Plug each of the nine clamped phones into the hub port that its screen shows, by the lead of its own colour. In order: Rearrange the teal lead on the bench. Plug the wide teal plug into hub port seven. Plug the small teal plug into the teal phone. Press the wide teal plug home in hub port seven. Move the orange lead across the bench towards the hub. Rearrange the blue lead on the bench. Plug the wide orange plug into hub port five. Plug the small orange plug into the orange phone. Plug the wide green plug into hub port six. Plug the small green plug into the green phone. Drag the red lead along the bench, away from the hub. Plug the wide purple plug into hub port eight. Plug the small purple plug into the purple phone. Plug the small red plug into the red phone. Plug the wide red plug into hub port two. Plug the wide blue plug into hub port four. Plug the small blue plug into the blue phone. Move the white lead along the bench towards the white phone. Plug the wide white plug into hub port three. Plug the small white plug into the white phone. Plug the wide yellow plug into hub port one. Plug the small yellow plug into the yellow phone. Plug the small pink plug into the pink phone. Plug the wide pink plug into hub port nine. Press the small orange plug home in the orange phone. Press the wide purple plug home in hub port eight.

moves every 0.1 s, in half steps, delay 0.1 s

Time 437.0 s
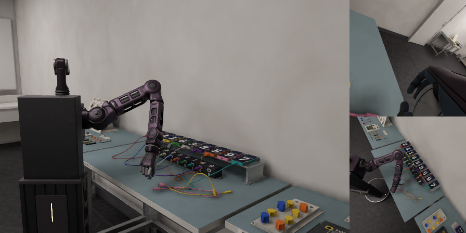C510 R475621564500600500477500403008t515524590i515555592m506536562r492534556l482533550e471526629

hold
hold
R500498504
hold
hold
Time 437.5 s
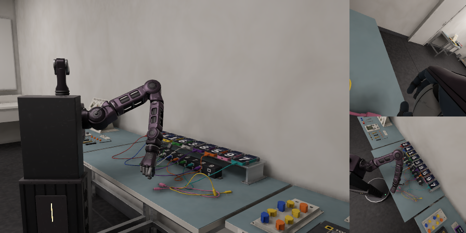C510 R475621564500600500477500403008t515524590i515555592m506536562r492534556l482533550e471526630

hold
B502497497
B508487487
B515473474
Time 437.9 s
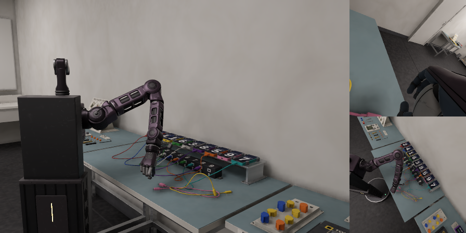C510 R476620564500600500476500403008t515524590i515555592m506536562r492534556l482533550e473526629

B522461462
B525454456
B526452454
B524456458
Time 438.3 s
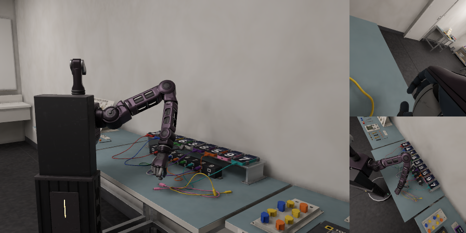C510 R493621562500600500464500407008t515524590i515555592m506536562r492534556l482533550e497526627

B520464464
B514476476
R494498499 B506490490
hold
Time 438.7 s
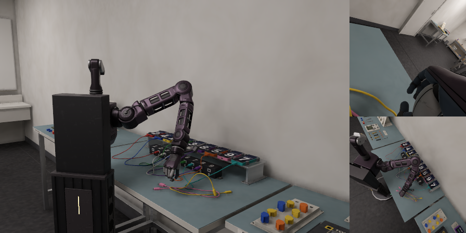C510 R502621559499600500457500410008t515524590i515555592m506536562r492534556l482533550e511526623

hold
hold
hold
hold
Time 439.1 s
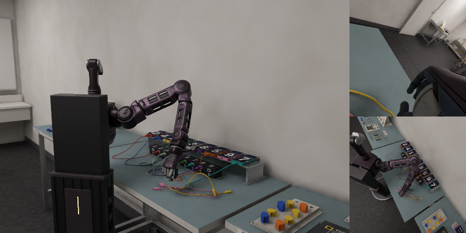C510 R501621559500600500457500410008t515524590i515555592m506536562r492534556l482533550e510526623

hold
hold
R496518501
R496534503
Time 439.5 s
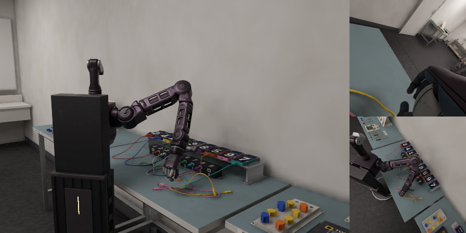C510 R501622559500600500457500410008t515524590i515555592m506536562r492534556l482533550e511527623

R498526504
hold
hold
R496498501
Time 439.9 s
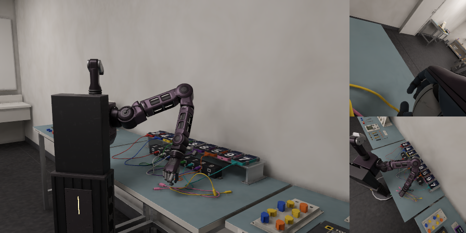C510 R501626559500600500457500410008t515524590i515555592m506536562r492534556l482533550e512530622

R498502502500498498500
R502518502500484500500
R503534504500472500500
R503542506500474500500
